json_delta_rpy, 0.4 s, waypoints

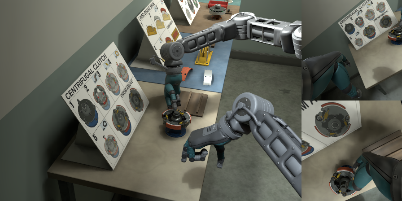R 495 -262 70, -9 88 -46, 4 -46 -89, 23, tips 15 21 125, 15 74 125, 6 43 74, -10 41 66. L 469 118 159, 0 0 -100, -95 30 0, 56, tips 15 2 124, 15 -95 126, 6 -44 74, -10 -40 66. Base. Camera 656 793 802, -6 -84 -55, -100 7 1

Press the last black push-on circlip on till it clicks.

{"right": {"position": {"x": 1.4, "y": -2.4, "z": 1.6}, "rotation": {"roll": 6.5, "pitch": 0.7, "yaw": 0.1}, "grip": 0.20, "thumb": {"thumb_x": -0.1, "thumb_y": 0.4, "thumb_z": -0.5}, "index": {"index_x": 0.7, "index_y": -5.4, "index_z": -0.8}, "middle": {"middle_x": 0.0, "middle_y": 0.0, "middle_z": 0.1}, "ring": {"ring_x": 0.0, "ring_y": 0.0, "ring_z": 0.1}}, "left": {"position": {"x": 0.4, "y": -0.1, "z": 0.2}, "thumb": {"thumb_x": 0.0, "thumb_y": 0.1, "thumb_z": 0.0}, "middle": {"middle_x": 0.0, "middle_y": 0.0, "middle_z": 0.1}, "ring": {"ring_x": 0.0, "ring_y": 0.0, "ring_z": -0.4}}, "base": {"forward": 0.1, "left": 0.0, "turn_left": 0.0}}
